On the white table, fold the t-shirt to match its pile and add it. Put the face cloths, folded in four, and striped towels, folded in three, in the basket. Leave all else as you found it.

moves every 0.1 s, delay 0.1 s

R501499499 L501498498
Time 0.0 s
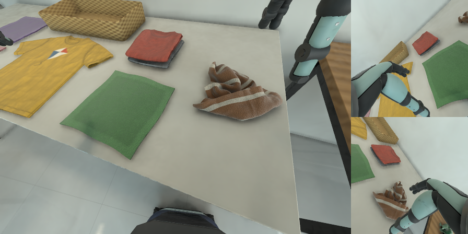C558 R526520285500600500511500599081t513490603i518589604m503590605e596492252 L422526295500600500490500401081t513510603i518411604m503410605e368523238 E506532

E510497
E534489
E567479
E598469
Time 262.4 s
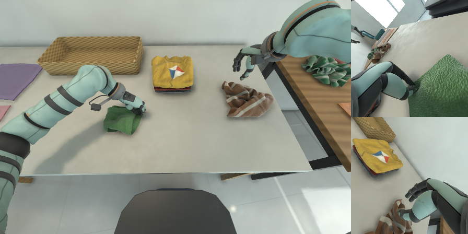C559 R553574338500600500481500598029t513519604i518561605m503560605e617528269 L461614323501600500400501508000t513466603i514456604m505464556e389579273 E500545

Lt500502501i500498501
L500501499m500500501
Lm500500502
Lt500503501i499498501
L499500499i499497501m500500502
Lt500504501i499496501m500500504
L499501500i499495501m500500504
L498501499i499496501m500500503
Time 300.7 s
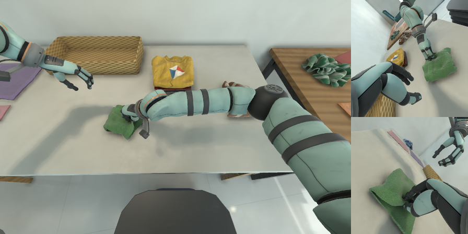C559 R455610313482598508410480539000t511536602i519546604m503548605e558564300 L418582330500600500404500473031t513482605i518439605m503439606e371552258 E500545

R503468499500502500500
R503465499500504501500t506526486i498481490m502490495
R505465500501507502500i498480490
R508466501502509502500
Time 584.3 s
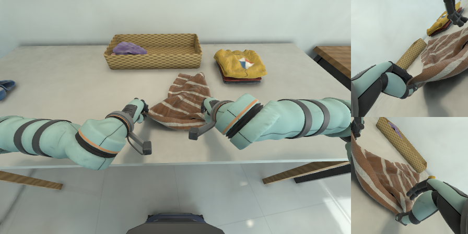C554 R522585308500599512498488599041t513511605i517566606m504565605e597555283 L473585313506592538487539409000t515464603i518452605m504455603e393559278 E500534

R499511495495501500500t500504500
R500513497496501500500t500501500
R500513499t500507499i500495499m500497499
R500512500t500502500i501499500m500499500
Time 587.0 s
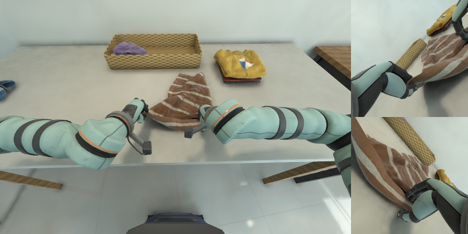C554 R522596312500600505500495600029t513519604i518561606m504561605e596562282 L473585313506592538487539409000t515464603i518452605m504455603e393559278 E500534

Rt500504499i500494499m500498500
R500500499t499500500i500497500m500498500
Rt500502500i500498500m500499500
Rt500508499i500495499m500498500
Rt501514497i499491498m500495499
Rt501514496i499489497m500494499
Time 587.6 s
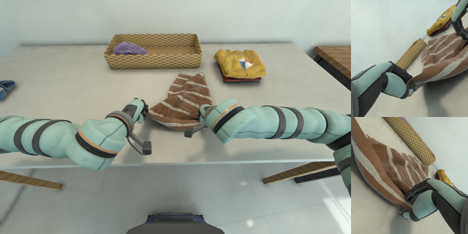C554 R522596312500600505500495600019t513525604i518556605m504558605e596562282 L473585313506592538487539409000t515464603i518452605m504455603e393559278 E500534

Rt501511497m500495499
R500500499i500493498m500496499
Rt500506498
R500501498t500505498
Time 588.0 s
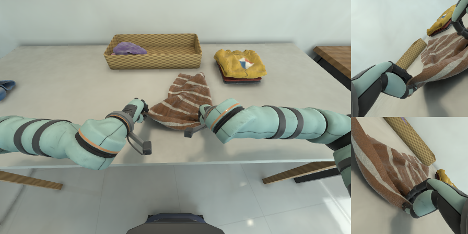C554 R522596312500600505500495600004t514534602i517550604m504552603e596562282 L473585313506592538487539409000t515464603i518452605m504455603e393559278 E500534

Rt500503499i500495499m500499501
Rt500500501i500497500
R500500499t500498501i500498500m500500501
Rt500504499i500495499m500498500
Rt500505498i500495498m500498500
Rt501509497i500493498m500497500
Ri500492497m500497499
R500500499t501509496
Rt501509496m500497499
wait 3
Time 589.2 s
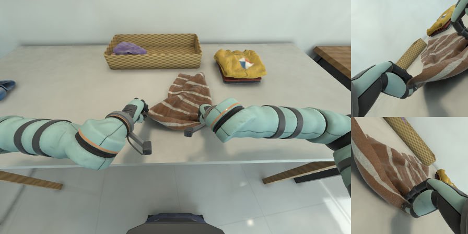C554 R522596312500600505500495600002t514534602i518548604m504549603e596563282 L473585313506592538487539409000t515464603i518452605m504455603e393559278 E500534

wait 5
R500495499501500501500 L500494499
R500488498503499501500 L500489499
R501479497506498500500 L501483499
R502472497508498500500 L501478500
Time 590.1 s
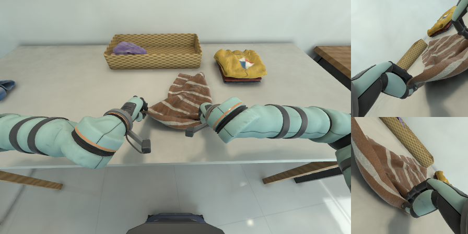C554 R522592312499600510498490600001t514534602i518548604m504548603e597560282 L473581313506592538487539409000t515464603i518452605m504455603e393557278 E500534

R501466497510498500500t500509497i499492497 L500473501
R501463498511498501500 L500470502
R501462499509498501500 L500468503
R501463501507498500500t500509497i499491497 L500467504501500500500
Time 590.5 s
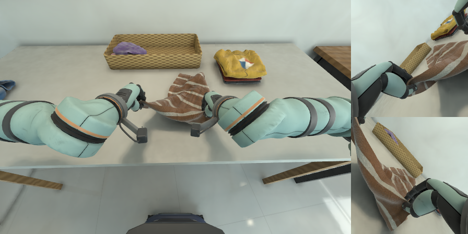C554 R523576312498597524495476597001t514535602i518549604m504549604e599551282 L473569314506592538487539409000t515464603i518452605m504455603e393548280 E500534

R501463505506498500500m500498500 L500467506502500500500
R501463509505499500500 L500467508502499500500
R501463512505499500500t501510496m500497499 L500466510
R501464513505499501500i500490496e499493501 L500465511501499500500
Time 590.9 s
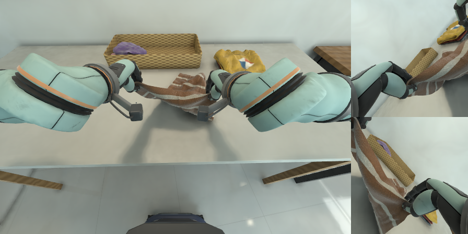C554 R523560317497595532493468595001t514535602i517549605m504548604e599543282 L473554318505591540487541409000t515464603i518452605m504455603e394539280 E500534

R501464513505499501500 L500465511502499500500
R500464514506498500500 L501464510
R500463512506498500500 L500464509502499499500
R501463509506499501500 L500464508
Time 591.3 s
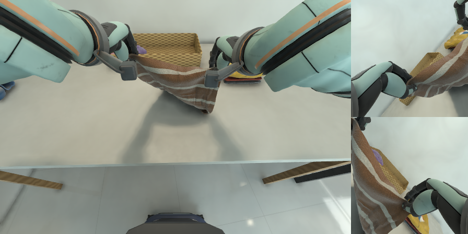C554 R523545323496592539491461592001t514535602i518549605m504548604e598538282 L473539323505591542489542410000t515464603i518452605m504455603e396531281 E500534

R500463507505500501500 L500464506503500500500
R500462505504500500500 L500464504503500500500
R500462504504499500500 L500464504503499500500
R500462503504500501500e492490503 L500464504504499500500
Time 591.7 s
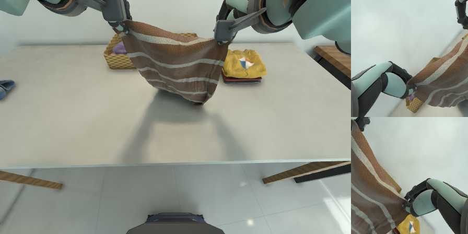C554 R524528326495589545491455589001t514535602i518549605m504548604e596530283 L473523326505589545489545412000t515464603i518452605m504455603e400524281 E500534

R500462503504500501500 L501463503504500499500
R499462503504500500500 L500463503504500499500
R500462503504500500500 L500463502504499500500
R500462502504500500500 L500462502504499500500
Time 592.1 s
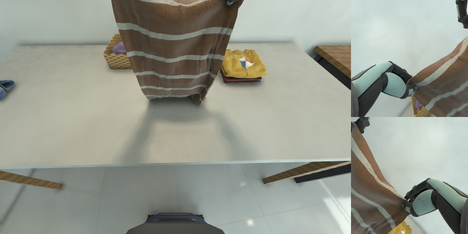C554 R523514328495587548491451587001t514535602i518549605m504548604e593525283 L473509328505587549490550414000t515463603i518452605m504455603e402519281 E500534

R500462501504500501500 L500462501504500500500
R500462501504500501500 L500463501504500499500
R500465500504500500500 L500466500504499499500
R500470499503500500500e489492503 L500471500503499500500
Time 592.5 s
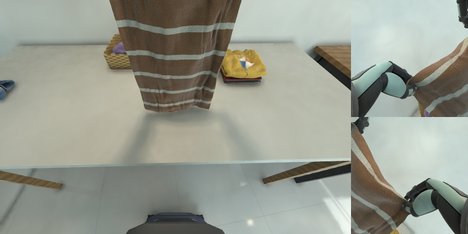C554 R523496330494584553491446584000t514535602i518549605m504548604e587516283 L473491330506584554491555417000t515463603i518452605m504455603e408510280 E500534

R500477499503500501500 L500477499502500500500
R500484499 L500484499502500500500
R500491498 L500492499
hold
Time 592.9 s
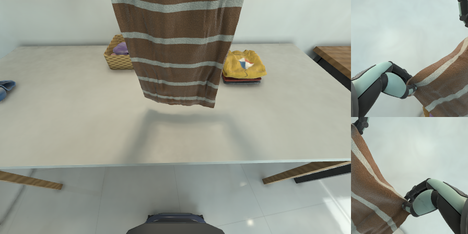C554 R523489330494583555492444583000t514535602i518549605m504548604e585514283 L473485330505583556491556418000t515463603i518452605m504455603e410508280 E500534

L500498498
hold
hold
hold
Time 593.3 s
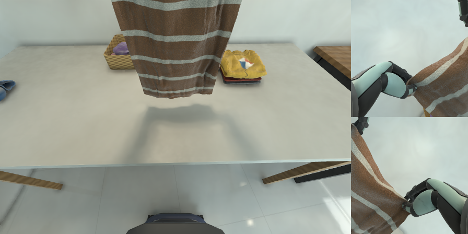C554 R523489330494583555492444583000t514535602i518549605m504548604e585514283 L473485330505583556491556418000t515463603i518452605m504455603e410508280 E500534

hold
hold
hold
hold
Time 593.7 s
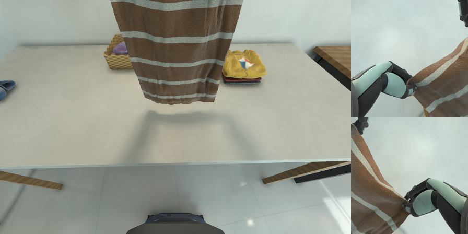C554 R523489330494583555492444583000t514535602i518549605m504548604e585514283 L473485330505583556491556418000t515463603i518452605m504455603e410508280 E500534

hold
hold
hold
hold
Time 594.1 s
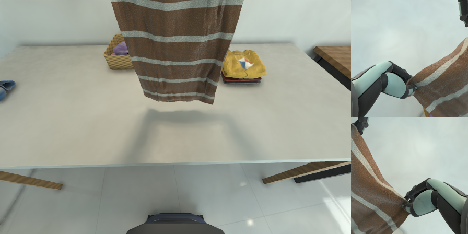C554 R523489330494583555492444583000t514535602i518549605m504548604e585514283 L473485330505583556491556418000t515463603i518452605m504455603e410508280 E500534

hold
hold
hold
hold
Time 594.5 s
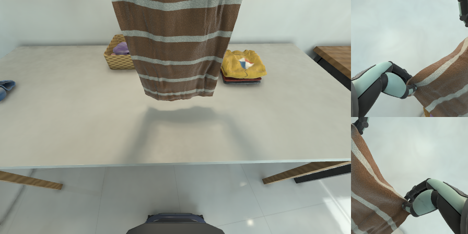C554 R523489330494583555492444583000t514535602i518549605m504548604e585514283 L473485330505583556491556418000t515463603i518452605m504455603e410508280 E500534

hold
hold
hold
hold
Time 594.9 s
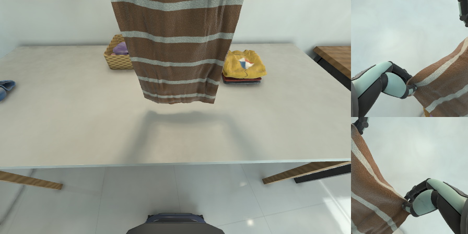C554 R523489330494583555492444583000t514535602i518549605m504548604e585514283 L473485330505583556491556418000t515463603i518452605m504455603e410508280 E500534

hold
hold
hold
hold
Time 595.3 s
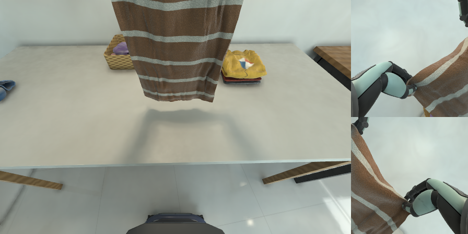C554 R523489330494583555492444583000t514535602i518549605m504548604e585514283 L473485330505583556491556418000t515463603i518452605m504455603e410508280 E500534

hold
hold
hold
hold
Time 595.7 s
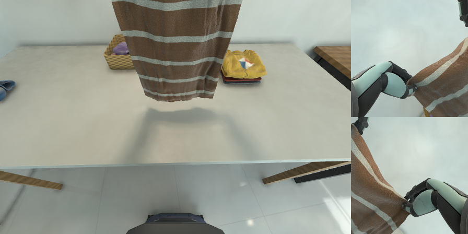C554 R523489330494583555492444583000t514535602i518549605m504548604e585514283 L473485330505583556491556418000t515463603i518452605m504455603e410508280 E500534

hold
hold
hold
hold
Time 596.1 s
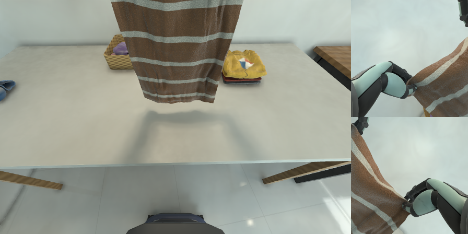C554 R523489330494583555492444583000t514535602i518549605m504548604e585514283 L473485330505583556491556418000t515463603i518452605m504455603e410508280 E500534

hold
hold
hold
hold
